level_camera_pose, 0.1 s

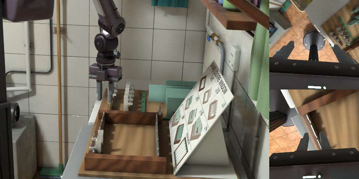R -87 530 1476, 0 100 0, 95 0 -31, 30. L -143 190 2021, 0 100 0, 68 0 -74, 110. Base. Camera 669, 1 32 95, 100 -4 0
R478633619500600500595500469030 L464547755500600500568500426110 B500500500

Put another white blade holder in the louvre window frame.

R479633630500600500600500505030 L464548755
